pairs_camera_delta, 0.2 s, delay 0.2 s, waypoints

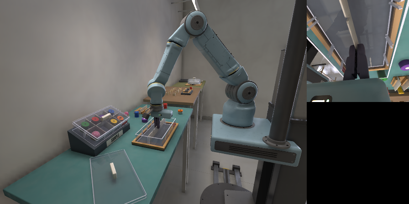R 19 123 772, 3 96 27, -93 -7 36, 2. Camera 375, -3 -96 -27

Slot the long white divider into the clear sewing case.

position x=+0 y=+10 z=+3 rotation rx=+0.1 ry=-0.1 rz=+0.0 grip=-1
